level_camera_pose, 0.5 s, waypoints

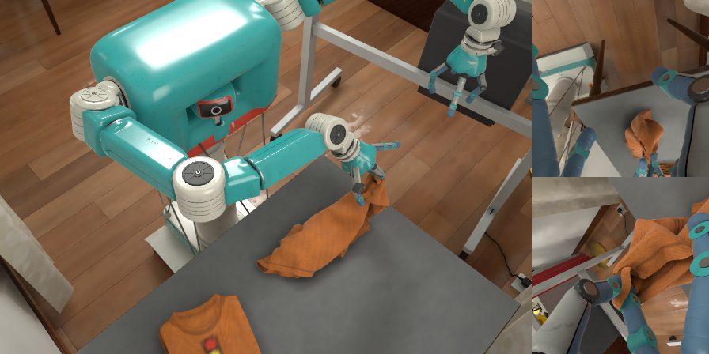R 261 883 644, 65 76 3, -53 43 73, 0, tips 0 -3 123, 75 0 122, 0 4 127, -84 0 118. L 447 797 824, -10 99 -11, 95 6 -32, 73, tips 0 43 123, 90 0 114, 0 -43 123, -90 0 114. Base. Camera 1841, 0 81 59, 100 0 0
R565721411565576503447543573000t500500500i500500500m500500500r500500500 L612699456490599489595506468073t500500500i500500500m500500500r500500500 B500500500

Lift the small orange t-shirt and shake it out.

R558708405566575499446547570000t500531471i500500499m500449446r498500499 Lt500499500i504500496r496500496
